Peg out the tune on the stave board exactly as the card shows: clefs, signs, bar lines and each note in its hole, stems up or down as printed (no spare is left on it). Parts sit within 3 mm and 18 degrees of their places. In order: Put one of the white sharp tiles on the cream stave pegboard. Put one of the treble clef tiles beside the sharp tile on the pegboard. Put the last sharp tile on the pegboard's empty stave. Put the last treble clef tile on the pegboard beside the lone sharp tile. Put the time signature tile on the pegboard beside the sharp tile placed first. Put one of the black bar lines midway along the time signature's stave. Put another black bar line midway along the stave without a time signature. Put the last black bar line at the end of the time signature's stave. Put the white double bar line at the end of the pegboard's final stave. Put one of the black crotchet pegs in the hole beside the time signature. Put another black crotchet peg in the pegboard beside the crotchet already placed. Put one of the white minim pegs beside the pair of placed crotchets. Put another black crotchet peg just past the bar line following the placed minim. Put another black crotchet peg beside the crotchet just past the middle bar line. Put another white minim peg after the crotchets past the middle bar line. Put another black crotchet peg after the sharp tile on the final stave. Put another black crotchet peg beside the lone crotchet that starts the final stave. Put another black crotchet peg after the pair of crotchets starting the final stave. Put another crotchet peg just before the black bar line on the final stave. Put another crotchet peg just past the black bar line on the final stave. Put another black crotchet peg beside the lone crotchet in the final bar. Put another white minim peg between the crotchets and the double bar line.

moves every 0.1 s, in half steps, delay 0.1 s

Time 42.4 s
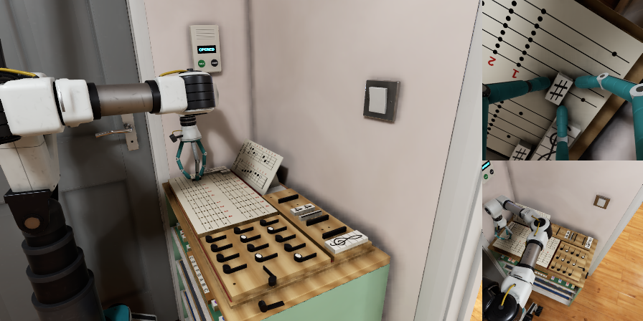C520 R453603506503600494460506592039t500475699i522512699m476513699e472515425

R504470492t500496500i503502500m499502500
R518476479t500490500i508504500m493504499
R537480462t500488500i510505500m491506499
R559488439501500502500i507504500m493504500
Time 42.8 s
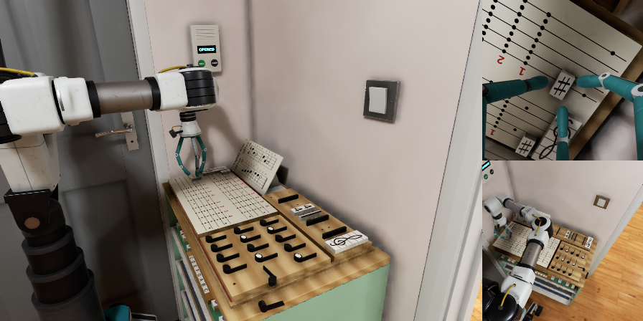C520 R454599505503600494460506592046t500471699i525515699m475515700e473513423

R576494421503500501500
R589496408
R595498401
R597498401
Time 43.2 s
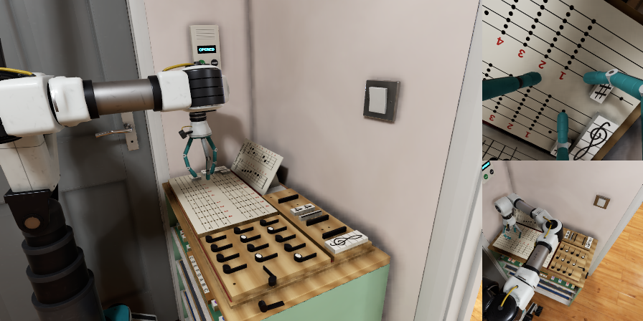C520 R466598493502600496460505592061t500463699i532518699m468519700e480512409

R597498401500500500500
R597498401
R599498400500500500500e513494398
R599498400
